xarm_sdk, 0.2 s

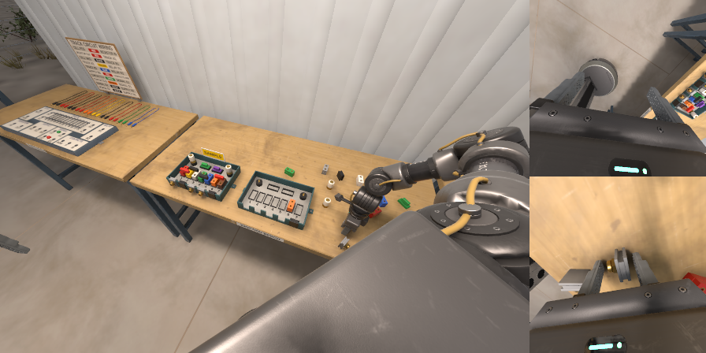R 270 -516 20, 0 0 -100, 46 -89 0, 51. L 430 370 373, 0 0 -100, 84 -54 0, 110. Base. Head -28 49. Camera 119 -37 757, 58 -31 -75, -48 -88 0
right.set_servo_cartesian([269.5, -515.8, 20.3, 179.8, -0.1, 27.2])
right.set_gripper_position(393)
left.set_servo_cartesian([429.9, 370.1, 373.0, -180.0, 0.0, 57.3])
left.set_gripper_position(850)
base.move(0.0, 0.0, 0.0)
head.move(-28.5, 48.8)

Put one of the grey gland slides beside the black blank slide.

right.set_servo_cartesian([269.6, -515.9, 21.1, 179.8, -0.1, 27.2])
right.set_gripper_position(84)
